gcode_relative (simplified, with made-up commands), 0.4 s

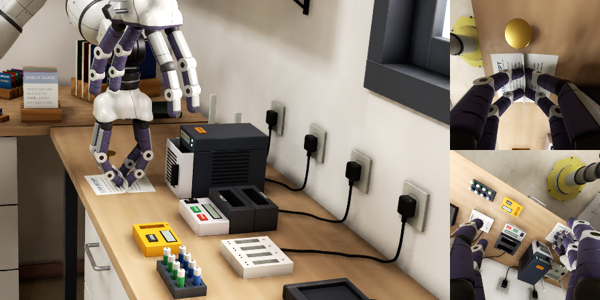R 645 -234 317, 0 0 -100, -72 69 0, 202, tips 29 -117 235, 29 116 235, -29 116 235, -29 -116 235. L 595 73 24, 0 0 -100, 96 27 0, 0, tips 29 9 235, 29 -15 235, -29 -14 234, -29 11 235. Camera 652 -1809 689, 11 95 -30, 99 -9 7

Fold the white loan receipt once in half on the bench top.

T1 G91 G1 X0.0 Y-0.1 Z0.0
T2 G91 G1 X-18.9 Y-5.7 Z44.8
